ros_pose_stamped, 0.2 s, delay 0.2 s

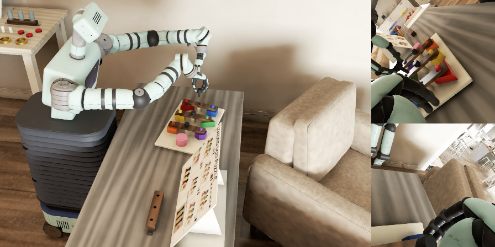R 626 140 151, 0 -1 -100, 87 49 -1, 17, tips 13 24 105, 18 53 105, 3 54 106. L 593 321 125, 0 0 -100, -1 100 0, 42, tips 12 -12 104, 18 -66 105, 3 -67 106. Base. Camera 814 -1521 1260, -12 78 -62, 99 16 1
right_pose: {position: {x: 0.6261, y: 0.1402, z: 0.1513}, orientation: {x: -0.504, y: -0.863, z: 0.004, w: 0.000}}
right_gripper: {position: 0.0168}
right_thumb: {thumb_x: 0.0130, thumb_y: 0.0241, thumb_z: 0.1046}
right_index: {index_x: 0.0176, index_y: 0.0534, index_z: 0.1053}
right_middle: {middle_x: 0.0033, middle_y: 0.0537, middle_z: 0.1063}
left_pose: {position: {x: 0.5933, y: 0.3210, z: 0.1252}, orientation: {x: -0.005, y: 1.000, z: -0.002, w: 0.001}}
left_gripper: {position: 0.0423}
left_thumb: {thumb_x: 0.0123, thumb_y: -0.0115, thumb_z: 0.1045}
left_index: {index_x: 0.0180, index_y: -0.0663, index_z: 0.1054}
left_middle: {middle_x: 0.0033, middle_y: -0.0666, middle_z: 0.1058}
base: {forward: 0.0000, left: 0.0000, turn_left: 0.000}

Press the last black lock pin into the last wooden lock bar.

right_pose: {position: {x: 0.6287, y: 0.1515, z: 0.1129}, orientation: {x: -0.504, y: -0.863, z: -0.001, w: -0.002}}
right_gripper: {position: 0.0017}
right_thumb: {thumb_x: 0.0131, thumb_y: 0.0352, thumb_z: 0.1016}
right_index: {index_x: 0.0177, index_y: 0.0471, index_z: 0.1034}
right_middle: {middle_x: 0.0035, middle_y: 0.0472, middle_z: 0.1038}
left_pose: {position: {x: 0.5935, y: 0.3203, z: 0.1255}, orientation: {x: -0.005, y: 1.000, z: -0.001, w: 0.001}}
left_gripper: {position: 0.0428}
left_thumb: {thumb_x: 0.0124, thumb_y: -0.0110, thumb_z: 0.1045}
left_index: {index_x: 0.0180, index_y: -0.0665, index_z: 0.1054}
left_middle: {middle_x: 0.0032, middle_y: -0.0665, middle_z: 0.1058}
base: {forward: 0.0000, left: 0.0001, turn_left: 0.000}
